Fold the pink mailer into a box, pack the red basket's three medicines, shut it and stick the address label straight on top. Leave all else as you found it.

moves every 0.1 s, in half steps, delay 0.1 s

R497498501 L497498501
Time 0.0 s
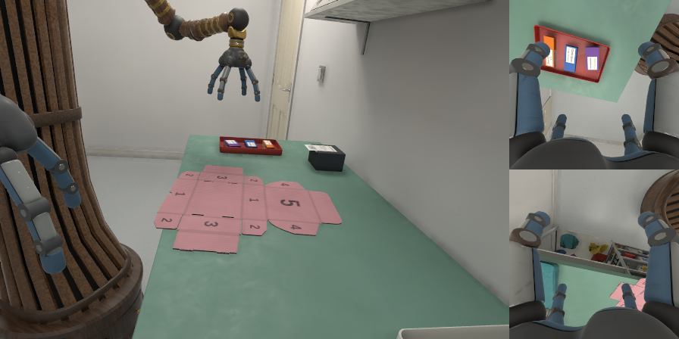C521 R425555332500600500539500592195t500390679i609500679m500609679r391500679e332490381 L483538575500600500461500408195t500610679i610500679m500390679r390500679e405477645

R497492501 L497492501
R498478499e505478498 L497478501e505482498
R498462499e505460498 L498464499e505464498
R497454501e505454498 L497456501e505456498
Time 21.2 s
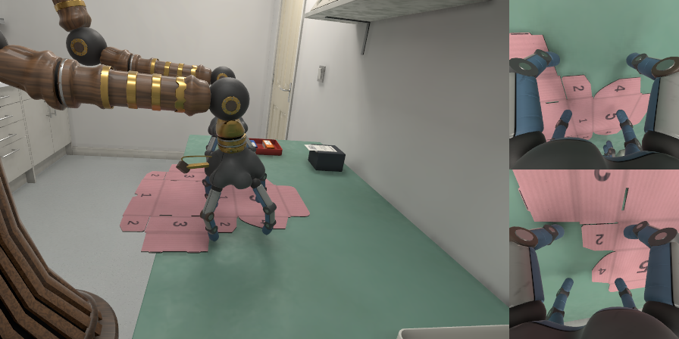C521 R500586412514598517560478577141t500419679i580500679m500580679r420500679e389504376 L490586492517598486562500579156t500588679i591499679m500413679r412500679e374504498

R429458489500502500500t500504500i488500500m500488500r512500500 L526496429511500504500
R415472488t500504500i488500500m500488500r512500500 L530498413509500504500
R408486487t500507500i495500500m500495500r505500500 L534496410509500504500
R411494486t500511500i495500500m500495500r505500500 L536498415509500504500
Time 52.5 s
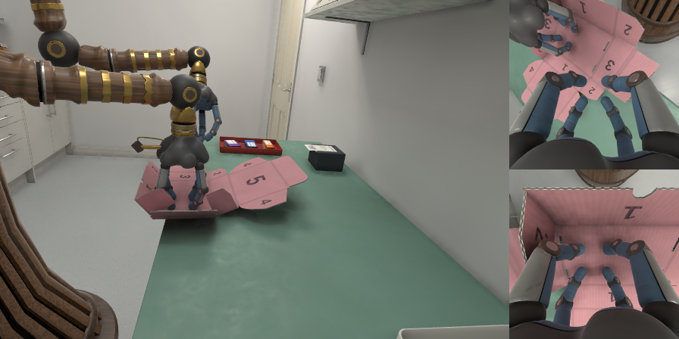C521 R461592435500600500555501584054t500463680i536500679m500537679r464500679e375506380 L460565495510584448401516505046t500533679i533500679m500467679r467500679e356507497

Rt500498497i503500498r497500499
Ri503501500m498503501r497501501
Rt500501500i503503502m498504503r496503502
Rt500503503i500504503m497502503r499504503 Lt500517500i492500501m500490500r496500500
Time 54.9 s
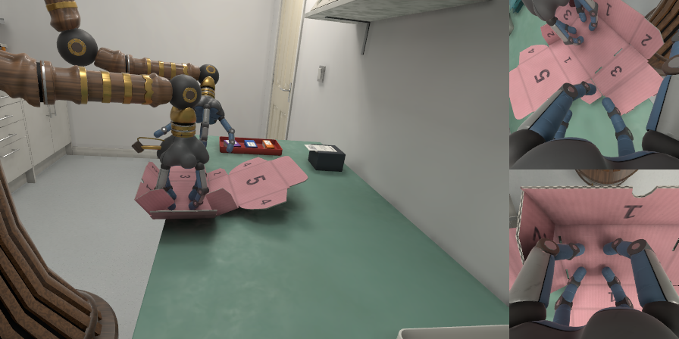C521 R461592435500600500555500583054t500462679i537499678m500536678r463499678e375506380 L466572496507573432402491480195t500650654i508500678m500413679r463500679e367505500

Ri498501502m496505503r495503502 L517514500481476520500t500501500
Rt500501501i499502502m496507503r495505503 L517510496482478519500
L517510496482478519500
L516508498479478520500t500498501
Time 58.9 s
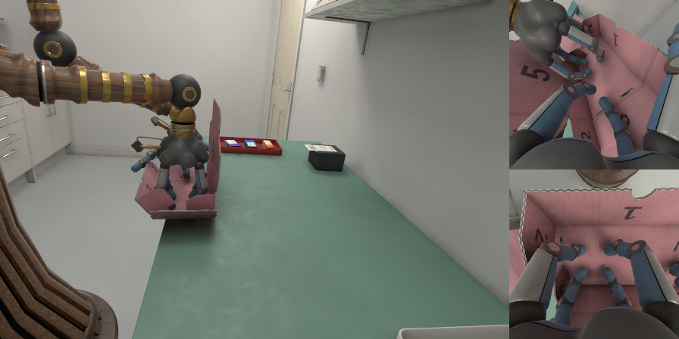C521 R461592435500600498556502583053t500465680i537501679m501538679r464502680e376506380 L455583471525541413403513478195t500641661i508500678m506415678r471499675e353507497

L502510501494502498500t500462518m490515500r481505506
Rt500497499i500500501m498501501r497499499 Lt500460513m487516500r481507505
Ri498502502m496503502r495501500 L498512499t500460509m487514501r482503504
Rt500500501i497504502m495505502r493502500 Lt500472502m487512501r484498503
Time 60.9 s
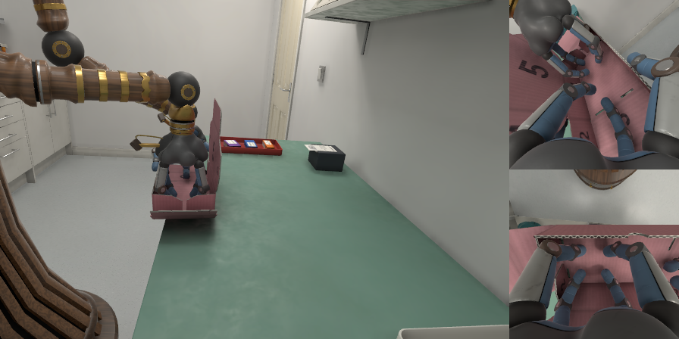C521 R461588435500600502555498584054t500466679i533504679m494540679r457503678e373507380 L456583472519542411402502480150t500586679i508500678m502417679r467499678e358507497

R498416495509502504500t500496500i504496500m505497500r505497501 Lt500488499m489503501r488505503
R497448490507500503500m506496499r507497500 L493510497t500492501m495508500r486506502
R498482493i504497499r505498500 Lt500498503m502511500r489506501
R499498497502500501500
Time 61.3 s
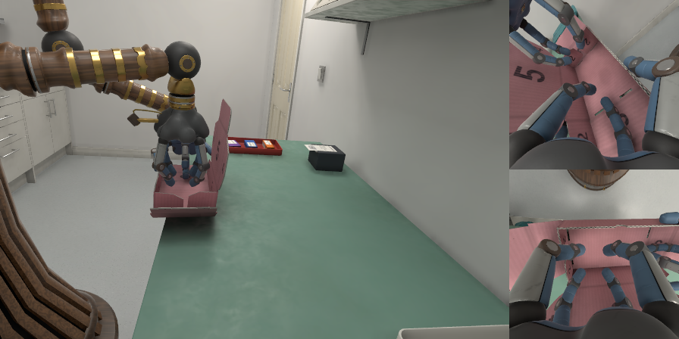C521 R461574434499600508555494583055t500463679i535501679m499538679r461501679e370507379 L456583471518542411402503481149t500582678i508500678m492413679r466500679e357507497

hold
Ri501500500 Lt500503499m513504499r493498501
Lt500505498m513504498r489496501
R498498499 L498498499500500500500t500507497m513504498r489494500
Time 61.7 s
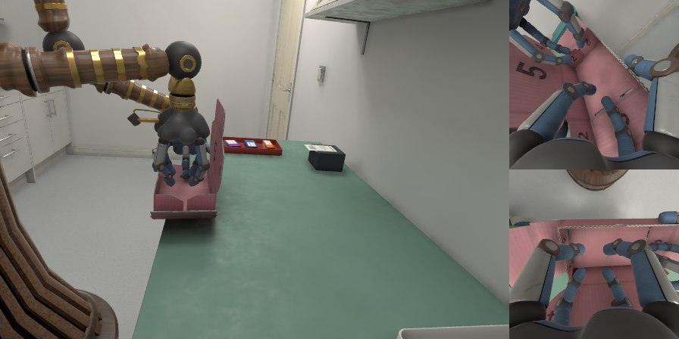C521 R461574434498600509555494583055t500463679i537500678m500538679r462500679e370507379 L456583471518542411402502481148t500584680i508500678m495416679r467502678e358507497

Lt500506498m511506498r490495500
Lt500503499m505507500r488496501
Lt500498502m498508502r486498504
hold
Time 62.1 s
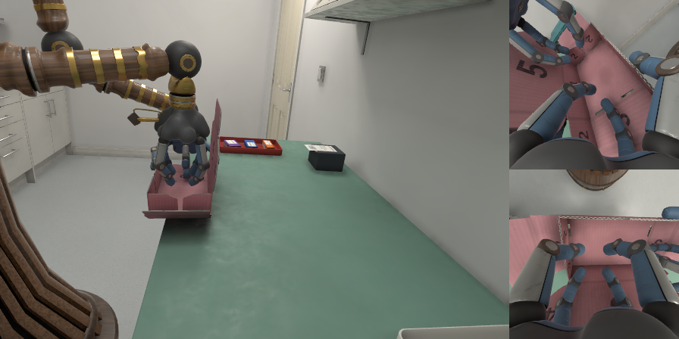C521 R461574434498600509555494583055t500463679i537500679m500538679r462500679e370507379 L456583471517544412402502481155t500593677i508500678m508418677r464498677e357507497

R499490491504500500500 L496506499494500498500
R501464470516500502500 L494514500489498500500
R505448448526500506500 L493520497488496502500t500492500m493498500r500503501
R514454428529500507500 L491520494t500487500m488496500r499505502
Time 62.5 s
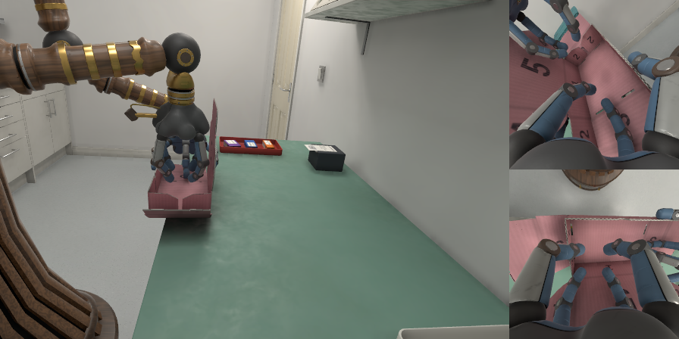C521 R461568430497599517555488582055t500463679i537500679m500538679r462500679e368507378 L456583472519541411402501480151t500591679i508500678m505420679r464498678e358507497

R517468414529500507500 Lt500485499m487494499r497508502
R518476410527500507500 Lt500488500m488498498r491511502
R518482410527500507500 Lt500491501m494505499r488511501
R518486410526500506500 Lt500494502m502512500r490510499
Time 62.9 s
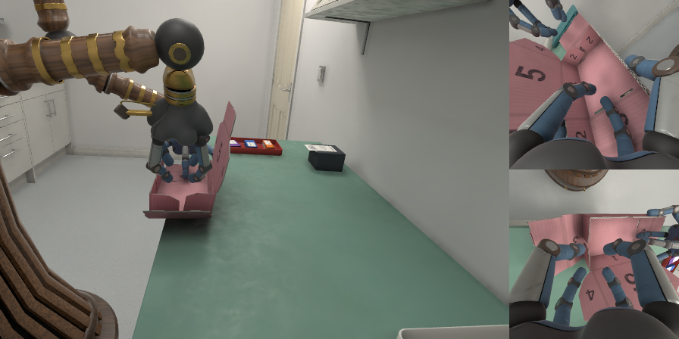C521 R465561413493592538556472578055t500463679i537500679m500538679r462500679e367508375 L455583472518542411402502481154t500584678i508500678m492410678r468501679e358507497

R512492425520500504500 L493514495
R507496462510500502500
hold
hold
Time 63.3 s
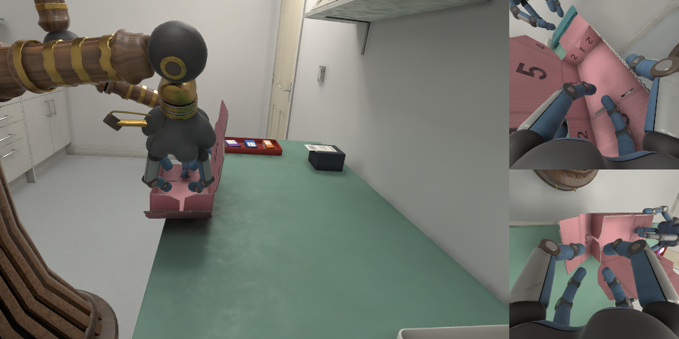C521 R468559400490586550557464574055t500463679i537500679m500538679r462500679e370507372 L456583472518542411402502481150t500586679i508500678m493416677r471504676e358507497

hold
hold
hold
R498500499
hold
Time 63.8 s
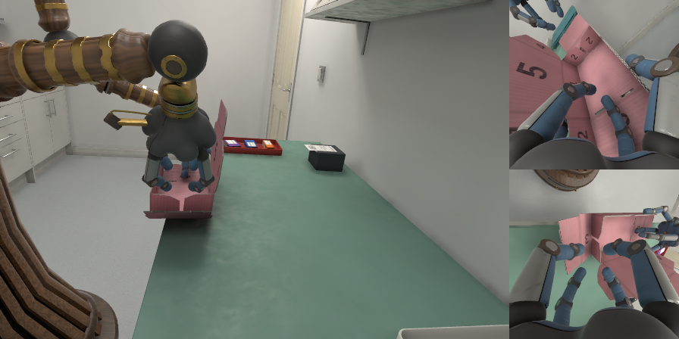C521 R467560400490587549557465574055t500463679i537500679m500538679r462500679e371507372 L456583472518542411402502481150t500586679i508500678m493416677r471504676e358507497

R498498499
R498498499
hold
Lt500503500m509502502r490495504
Lt500505500m513503503r483491505
Lt500507499m513505503r481487505
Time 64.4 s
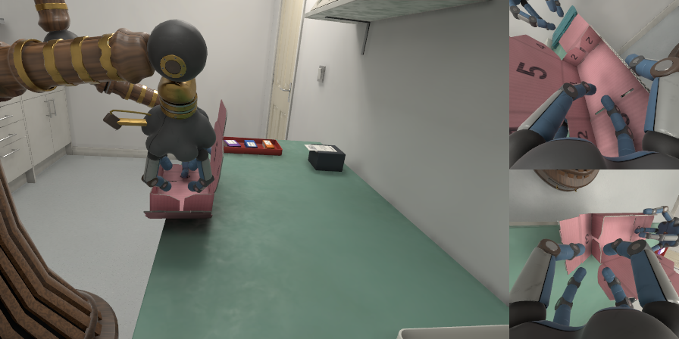C521 R467559400490587549557465574055t500463679i537500679m500538679r462500679e370507372 L456583472518542411402502481151t500586679i508500678m494416678r470504677e358507497

Lt500506499m514509502r483488504
Lt500502499m510513501r486491502
Lt500497500m504514500r488497501
hold
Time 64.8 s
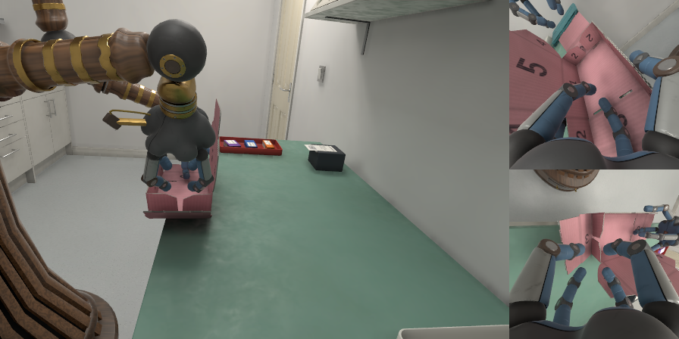C521 R467559400490587549557464574055t500463679i537500679m500538679r462500679e371507372 L455584472519542411402500479157t500594678i508500678m508417680r468494679e357507497

L497512497488502497500
hold
hold
hold
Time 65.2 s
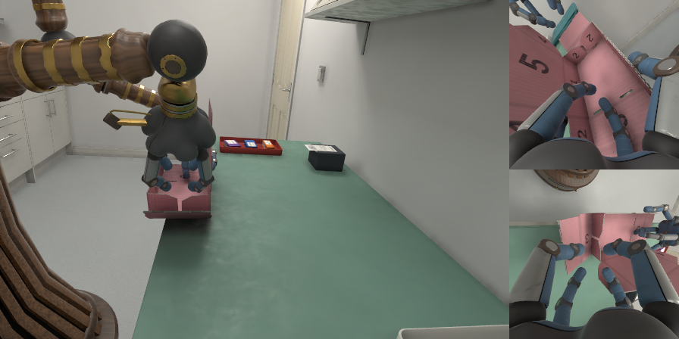C521 R467559400490587549557465574055t500463679i537500679m500538679r462500679e371507372 L455584472519542412402501479151t500591678i508500678m508421680r469496678e356507497

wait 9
Lt500495502m500492500r490508501
Lt500492502m500487499r489512500
Lt500490502m500485499r490513500
Lt500491501m501490498r489513500
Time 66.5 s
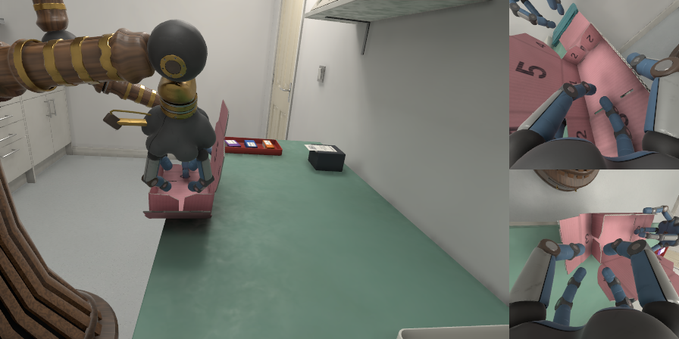C521 R467559400490587549557465574055t500463679i537500679m500538679r462500679e371507372 L456583472519542411402501480157t500587680i508500678m507410680r470501677e357507497

Lt500493500m502501500r487509502
Lt500495500m504512501r484505504
hold
hold
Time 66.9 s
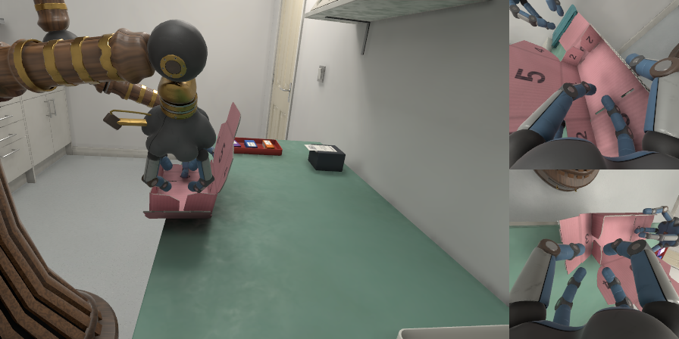C521 R467559400490587549557465574055t500463679i537500679m500538679r462500679e370507372 L456583472518542411402502481158t500587680i508500678m507409679r469504677e358507497

hold
hold
hold
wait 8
R500512457506500502500
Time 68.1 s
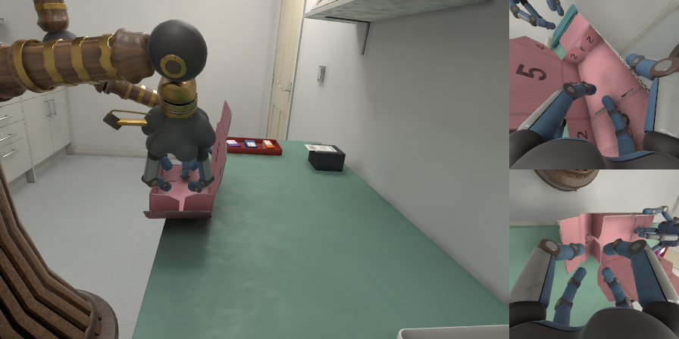C521 R467559400490587549557465574055t500463679i537500679m500538679r462500679e370507372 L456583472519542411402502481155t500587680i508500678m508412680r468504678e358507497

R501526416510502502500
R500540408512504503500
R500554418514504503500
R501564444516502502500
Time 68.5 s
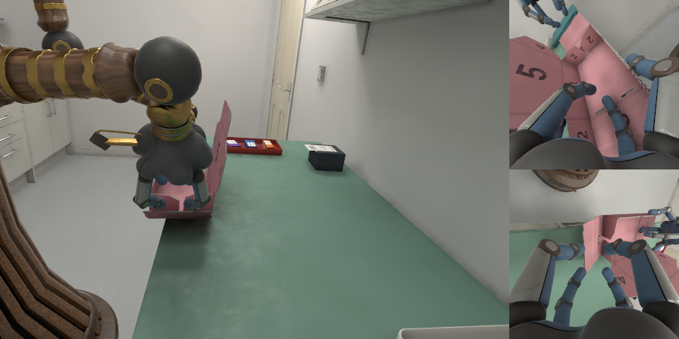C521 R468565386490583555559461571055t500463679i537500679m500538679r462500679e373507370 L456583472519542411402502480154t500587680i508500678m508413680r468504678e358507497

R499572470518502503500
R498574493522502504500
R496570511526502504500
R493546538523502503500
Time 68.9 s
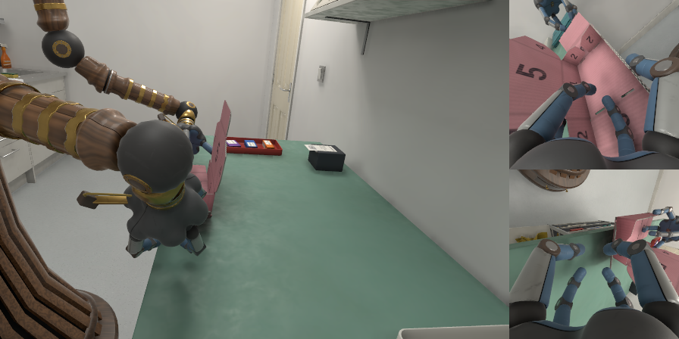C521 R468580379488572568561452563055t500463679i537500679m500538679r462500679e381505365 L456583472519542411402502481154t500587680i508500678m508413680r468504678e358507497

R490518558516500502500
R486494568510500502500
R485478569506502500500
R486468568504500500500
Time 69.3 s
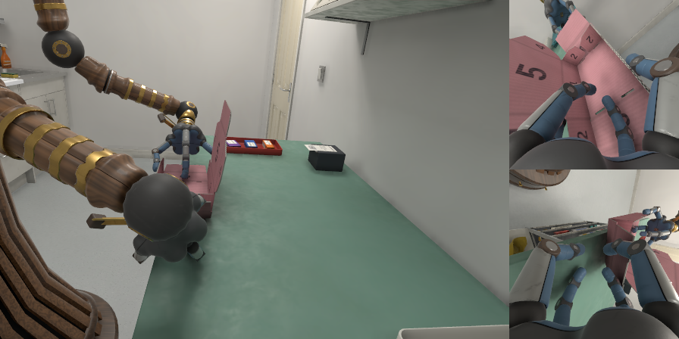C521 R466586390486561578563444555055t500463679i537500679m500537679r462500679e383505365 L456583472519542411402502481154t500587679i508500678m509413680r468504678e357507497

R487466566506500500500
R488470562
R490476558m501500501
R490482556500500500500i501500501
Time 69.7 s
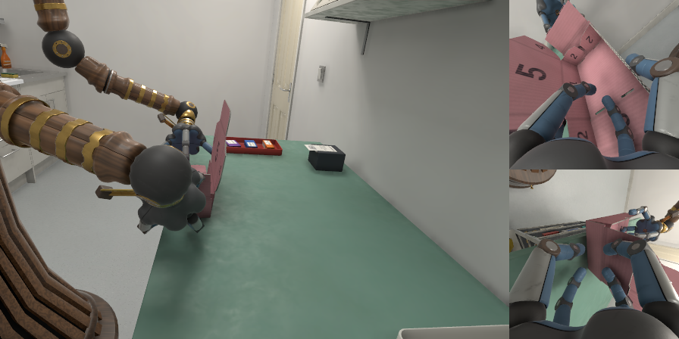C521 R463579405487559580563443553054t500463679i537500678m500537679r462500679e375507369 L456583472518542411402502481154t500587679i508500678m509413680r468504678e358507497

R489488554494500498500
R491492544482500497500i502501501m501502501
R490496535472500495500i503502502m503504501
R492500525468500494500i505503502m503507502
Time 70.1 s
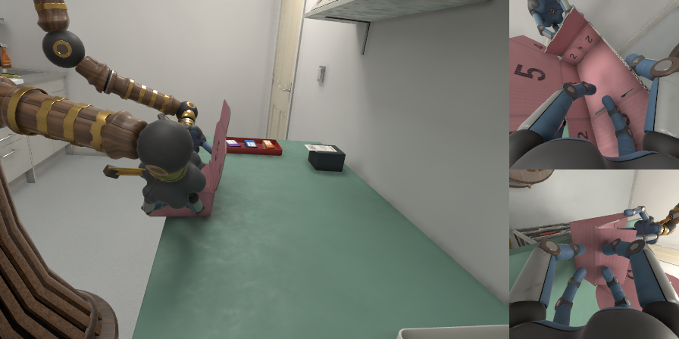C521 R462576415487565575562446557052t500463679i536499678m499535678r462500679e370507372 L456583472518542411402502481154t500586679i508500678m509413680r468504678e358507497

R494504519465500495500i507504502m503509502
R497504514464500494500i508503503m502508502
R497504512464500492500i508502502m499505501
R498506510465500495500
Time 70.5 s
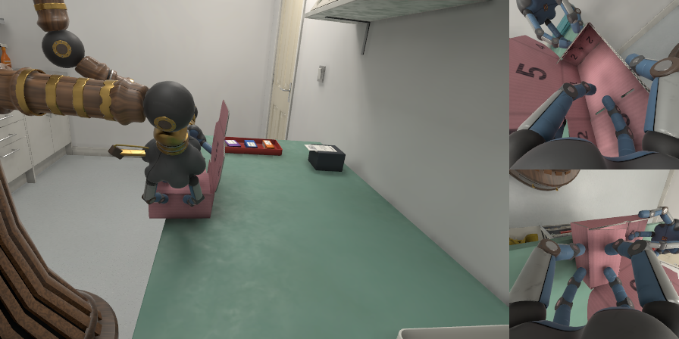C521 R461576419490582556560460569059t500463679i539503680m502542680r462500679e364508374 L456583472518542411402502481153t500586679i508500678m509413680r467504678e358507497

R496508509465500495500i495495498m497494498
R497510507464500494500i489492496m497490497
R497512507464500494500i485490494m496485496
R498514506464500494500i484491494m496486496
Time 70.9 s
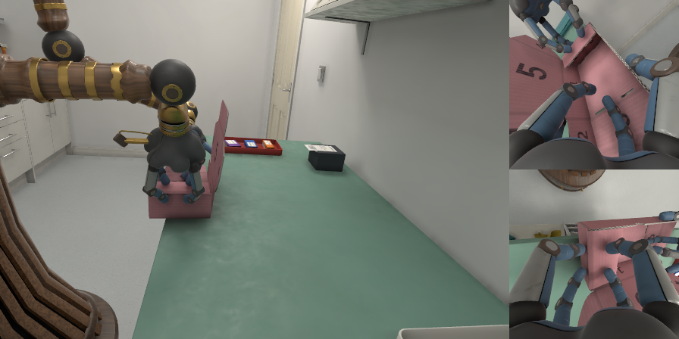C521 R461578420494594534559476577058t500463679i540501679m501541679r462500679e363508375 L456583472518542411402502481153t500586679i508500678m509414680r467504678e358507497

R499520504464500492500m497488497
R499532502470500495500i492499499m499495500
R500544500480500496500t500500499i500505502m502505502
R501550496
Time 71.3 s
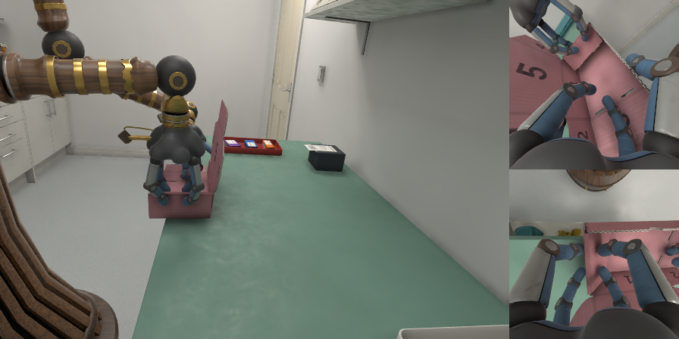C521 R461582421498599510558493581044t500463679i528494675m497527676r462500679e365508377 L456583472518542411402502481153t500587679i508500678m509414680r467504678e358507497

R500544496496500499500i516507504m503513502
R500526496i516506504m504513502
Ri515505503m503514502
Ri504499501m501511502
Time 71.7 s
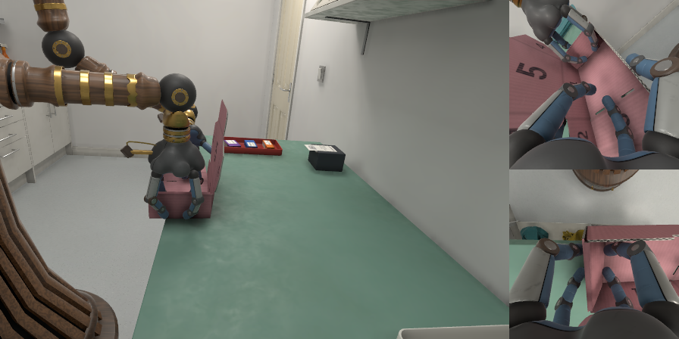C521 R461591421499600506558496581056t500463679i540503680m502539679r462500679e366508377 L456583471518542411402502481153t500587679i508500678m509414680r467504678e358507497

Ri495496498m497504501
Ri492495498m493494500
R498500499i485492495m495490499
Ri483491494m499489498
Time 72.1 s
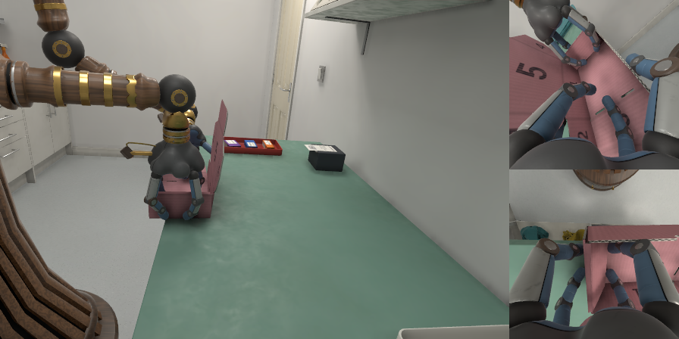C521 R461591421499600506558496581064t500463678i543502680m501546680r462500679e366508377 L456583472518542411402502481153t500587679i508500678m509414680r467504678e358507497

Ri484492494m501486496
Ri485494495m502491498
Ri488497496m501499500
Ri492501497m501504501
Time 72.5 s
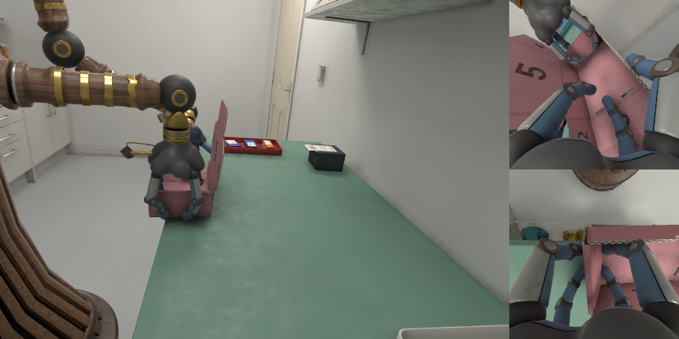C521 R461591421499600505559496581050t500463678i534496678m499533678r462500679e366508377 L456583472518542411402502481153t500587679i508500678m509414680r468504678e358507497

Ri501506499m500505501
Ri510510501
Ri514511502
Ri516508503
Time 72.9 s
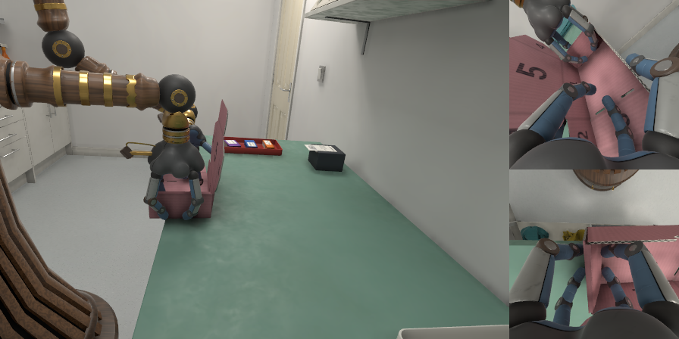C521 R461591421499600505558496581054t500463678i532501677m500536679r462500679e366508377 L456583472518542411402502481153t500587679i508500678m509414680r468504678e358507497

Ri507499502
Ri498493501m499501500 Lt500511500r492493501
Ri493492500m498501501 Lt500513499r488489501
Ri493495499 Lt500516498r488487501
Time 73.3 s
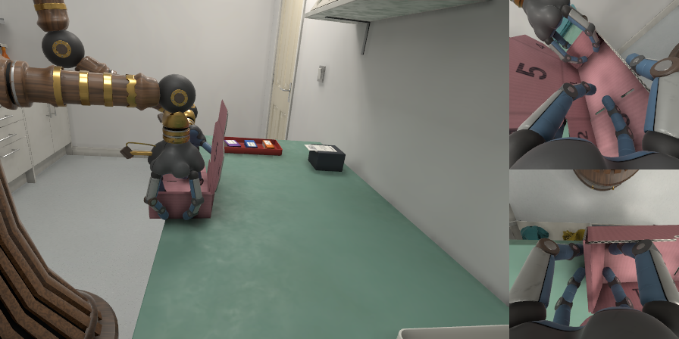C521 R461591421499600505558496581055t500463678i544505679m501537679r462500679e366508377 L456583472518542411402502481155t500588680i508500678m509414680r468504678e358507497

Rm497500501 Lt500516496r487487501
Rm497499500 Lt500510498r486491502
Ri499500500 Lt500505500r485496503
Rm498498499
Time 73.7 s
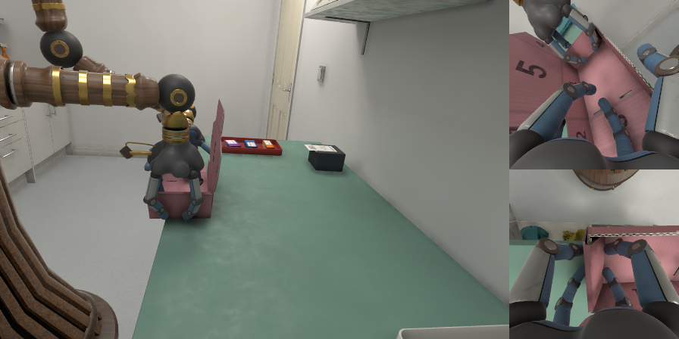C521 R460591421499600506558496581055t500463678i538500679m499538680r462500679e366508377 L455583471519542411402501479176t500609676i508500678m511413680r469494677e356507497

Rm499498498
Rm500498498
Rm501499498
Rm501499499
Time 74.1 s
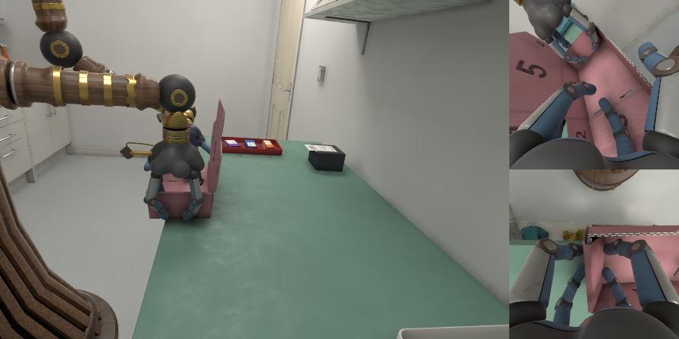C521 R461591421499600505558496581054t500463678i537500679m499537678r462500679e366508377 L455583471519542412402501479176t500609678i508500678m511413680r468495678e356507497

Rm501499500
Ri500499500m500500501
Rt500503500m499503501r503500500
R499500497498500499500t500504500r505500500
R500500496
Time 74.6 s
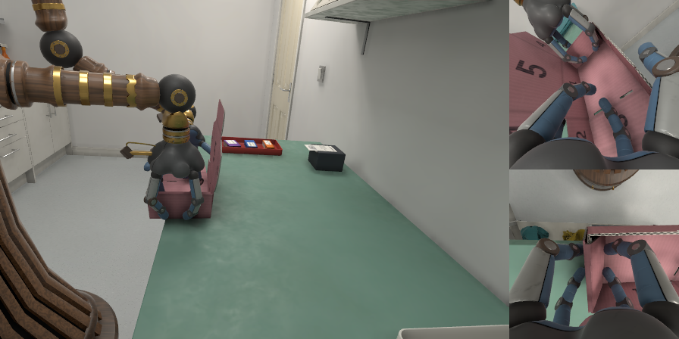C521 R461591421499600505558496581054t500463678i538500679m501537678r463500679e366508377 L455583471519542412402501479176t500609678i508500678m511413680r468495678e356507497

R500500496t500504500r505500500
R500500496498500499500t500504500r505500500
R501500496t500504500r505500500
R501500498t500504500r505500500
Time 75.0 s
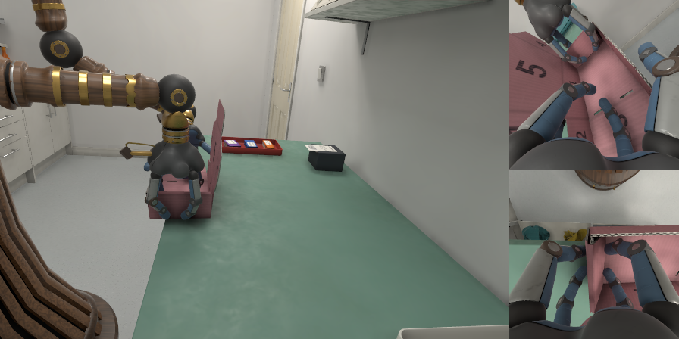C521 R461591420500600504558497581052t500469678i538501679m500540679r469500679e366508377 L455583471519542412402501479176t500609678i508500678m511413680r468495678e356507497

R500500496498498499500t500504500r505500500
Rt500504500r505500500
R499500497498500499500t500504500r505500500
Rt500504500r505500500
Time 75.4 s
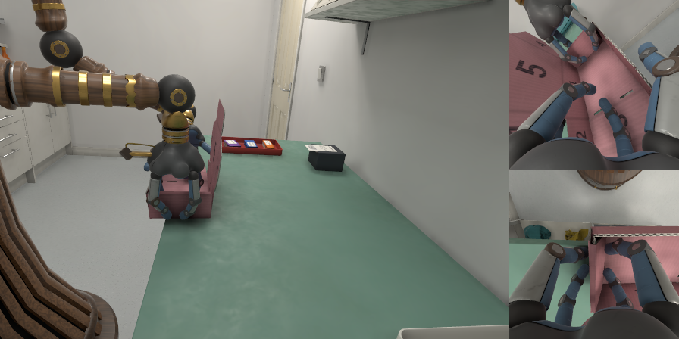C521 R461591419500600503558497582047t500474678i539501679m500540679r474500679e366508377 L455583471519542412402501479176t500609678i508500678m511413680r468495678e356507497

R499500497497500501500t500504501r505500500
Rt500504501r505500500
R501500498498500499500t500505500r506500500
Rt500506499r501500499
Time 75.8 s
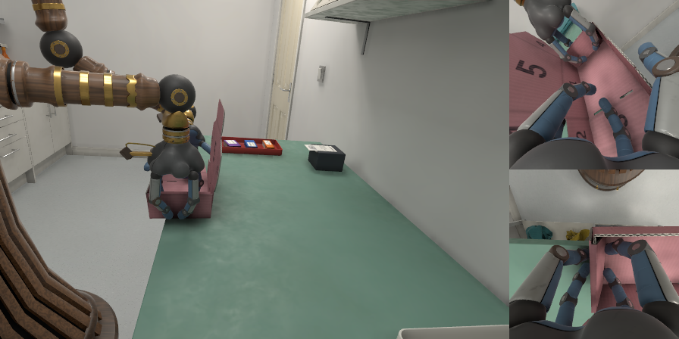C521 R461591419500600502558499582042t500479679i539501679m500540679r479500679e366508377 L455583471519542412402501479176t500609678i508500678m511413680r468495678e356507497

Rt500506499r500500499
R498500499498500499500t500506497i490499496m500491497r510500495
Rt500513492i476499490m500478491r523500488
R500502500498500499500t500519487i468499484m500469485r531500481
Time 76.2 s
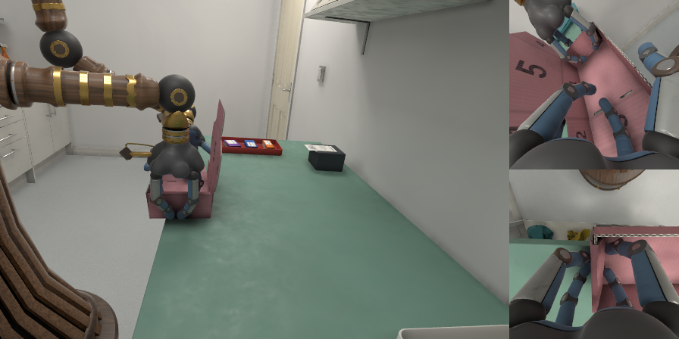C521 R461591419500600501558499581037t500483679i538501679m500539679r482500678e366508377 L455583471519542412402501479176t500609678i508500678m511413680r468495678e356507497

R501502503498500499500t500518487r527501481
R499502504496500500500t500517489i481499490m499484492r526501481
R498504506t500515490i486498492m497489495r527500479
R498504506496498499500r527500480
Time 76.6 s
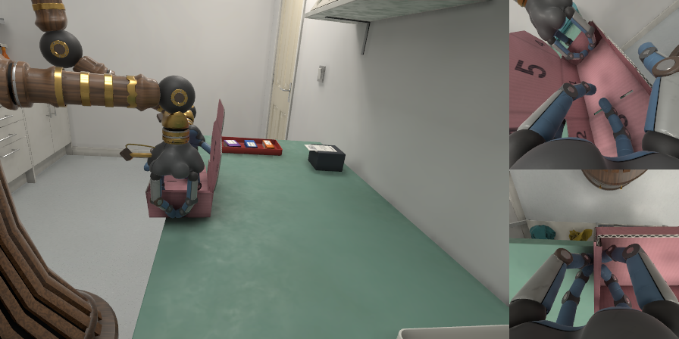C521 R461592418500600498558501581013t500489675i521502672m502522671r490500675e367508377 L455583471519542412402501479176t500609678i508500678m511414680r468495678e356507497

R498502506i486497493m496490495r526500481
hold
Rm495490495
Ri487496493r527500480
Rt500510494i491497496m496494497r518500488
R498500506502500501500t500502498i498499499m499498499r505500497
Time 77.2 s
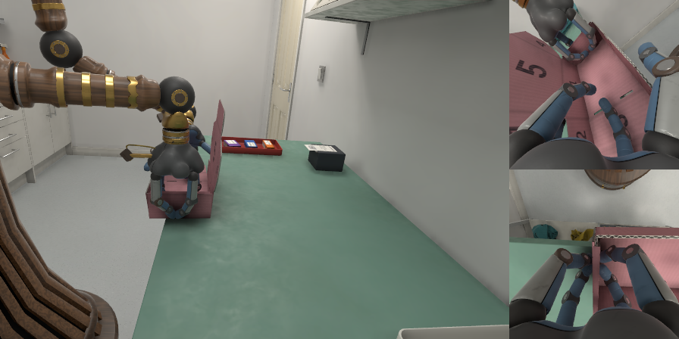C521 R461592418501600496558502582013t500489675i521502673m501521672r490499675e367508378 L455583471519543412402501479176t500609678i508500678m511414680r468495678e356507497

Rt500499500i501500500m500501500r499500500
R499500504502500501500t500499500i501500500m500502500
R499500504504500501500t500499499i502500500m500502500r499501499
Rt500499499i502500500m500503500r498501499
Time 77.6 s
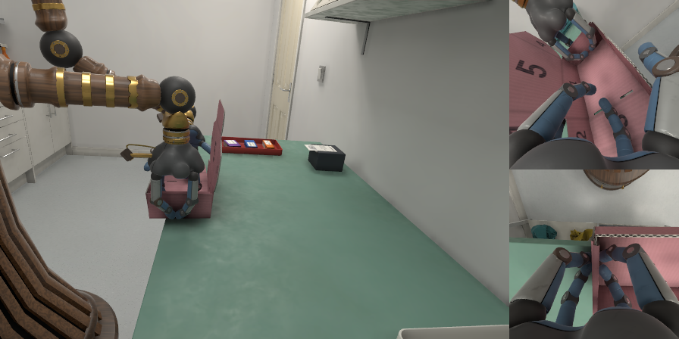C521 R461592418501600498558502581017t500486676i522502673m502523672r488498676e367508378 L455583471519543412402501479176t500609678i508500678m511414680r468495678e356507497

R497498503t500489501i510500502m499511503r489502501
R497496503502500501500t500479502i517499504m499517505r476503502
R499494504t500477502i516499504m499516505r473503502
R499490502503500499500t500488502i510499504m499510504r484501503
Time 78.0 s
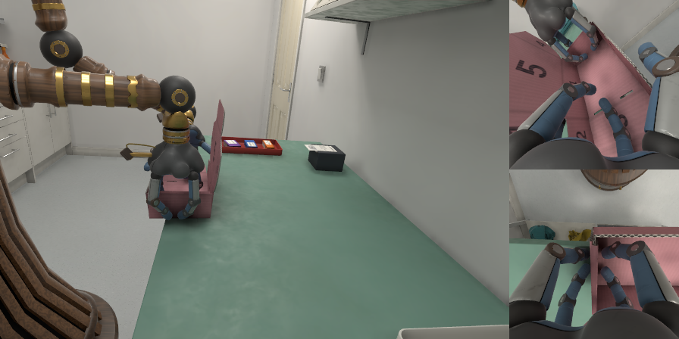C521 R461592419500600499558501581044t500471677i534501676m501535675r474500676e367508378 L455583471519542412402501479176t500609678i508500678m511414680r468495678e356507497

R499482502t500498501i503499502m499504502r496500502
R499474504t500502501i499499501m500500501
R499472504i497499500m500498501
R499484502i496500500m500496500r501499500
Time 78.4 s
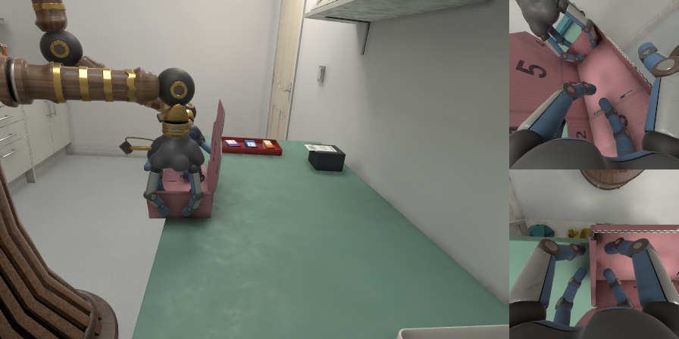C521 R461587420501600500558499581057t500465679i539500678m500541678r464501679e366508377 L455583471519542412402501479176t500609678i508500678m511414680r468495678e356507497

Rm500496500
Rm500496500
hold
R498486499
